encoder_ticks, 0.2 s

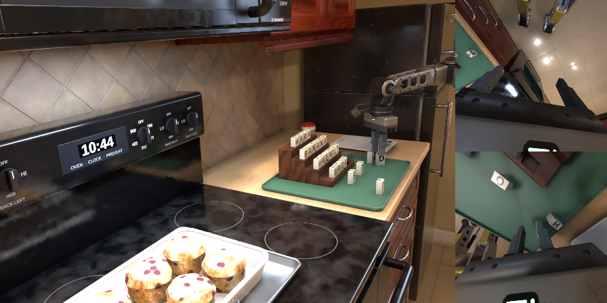R joints 75 116 -79 124 -86 84 6, 228 -476 65, 1 0 -100, 4 -100 0, 26. L joints 127 14 -83 104 -51 95 -86, 279 -12 276, 0 0 -100, 0 100 0, 110. Torso joints 426. Camera 1006 612 470, -22 -93 -29, -97 25 -6
2903,3371,1152,3462,1071,3007,2119,26,3491,2207,1103,3227,1464,3134,1069,110,426

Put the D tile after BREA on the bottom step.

2899,3417,1141,3452,1082,2997,2125,26,3492,2206,1103,3226,1464,3134,1069,110,427
